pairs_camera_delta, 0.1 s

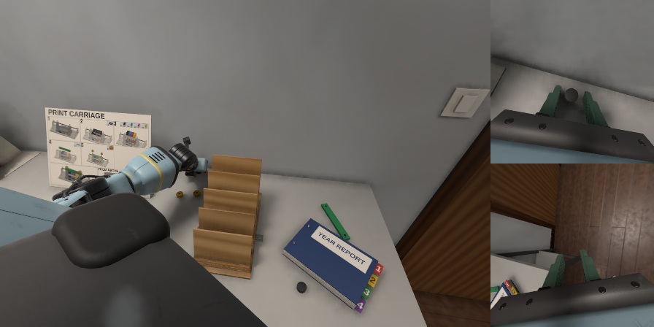R 471 416 318, 37 48 80, 17 81 -56, 30. L -196 27 939, 6 23 97, 100 6 -7, 42. Base. Head 40 38. Camera 620, 0 -78 -62

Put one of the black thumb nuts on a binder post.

R: position x=+0 y=+0 z=+0 | L: position x=+0 y=+0 z=+0 rotation rx=+0.1 ry=+0.0 rz=+0.0 grip=-40 | base forward=+0 left=+0 turn_left=+0.0
